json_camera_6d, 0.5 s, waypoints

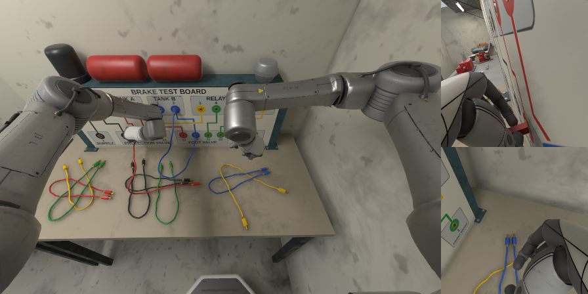R 74 5 622, -36 24 90, 92 26 30, 12, tips 17 31 122, 18 72 124, 7 47 80, -11 44 71. L -427 -46 868, -28 29 92, 95 18 24, 2, tips 18 -39 123, 18 -65 124, 7 -49 67, -11 -46 60. Base. Head -1 47. Camera 703, 0 -68 -74
{"right": {"position": [0.074, 0.005, 0.622], "rotation": [0.159, -0.936, 0.314, 0.919, 0.256, 0.298], "gripper": 0.012, "thumb": [0.017, 0.031, 0.122], "index": [0.018, 0.072, 0.124], "middle": [0.007, 0.047, 0.080], "ring": [-0.011, 0.044, 0.071]}, "left": {"position": [-0.427, -0.046, 0.868], "rotation": [0.097, -0.941, 0.324, 0.954, 0.181, 0.238], "gripper": 0.002, "thumb": [0.018, -0.039, 0.123], "index": [0.018, -0.065, 0.124], "middle": [0.007, -0.049, 0.067], "ring": [-0.011, -0.046, 0.060]}, "base": [0.000, 0.000, 0.000], "head": [-0.011, 0.821]}

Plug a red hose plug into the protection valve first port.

{"right": {"position": [0.074, 0.005, 0.622], "rotation": [0.159, -0.936, 0.314, 0.919, 0.256, 0.298], "gripper": 0.012, "thumb": [0.016, 0.030, 0.122], "index": [0.018, 0.071, 0.124], "middle": [0.006, 0.047, 0.080], "ring": [-0.011, 0.043, 0.071]}, "left": {"position": [-0.427, -0.045, 0.868], "rotation": [0.098, -0.941, 0.324, 0.954, 0.181, 0.238], "gripper": 0.012, "thumb": [0.017, -0.031, 0.123], "index": [0.018, -0.070, 0.124], "middle": [0.007, -0.049, 0.075], "ring": [-0.011, -0.046, 0.068]}, "base": [0.000, 0.000, 0.000], "head": [-0.011, 0.821]}
